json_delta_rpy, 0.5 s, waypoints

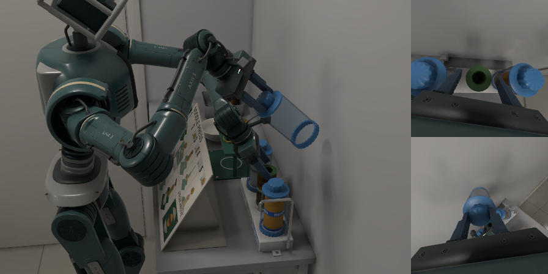R 486 -244 500, 72 4 -69, -43 -75 -50, 43. L 538 -83 187, 57 -7 -82, -13 -99 0, 77. Base. Camera 267 -1341 1070, 6 85 -52, 100 -8 -1

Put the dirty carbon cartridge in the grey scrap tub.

{"right": {"position": {"x": -0.2, "y": 0.1, "z": 0.7}, "rotation": {"roll": 0.0, "pitch": -0.2, "yaw": 0.0}, "grip": 0.29}, "left": {"position": {"x": 14.0, "y": -2.2, "z": -49.1}, "rotation": {"roll": 0.0, "pitch": 0.0, "yaw": -0.1}}}
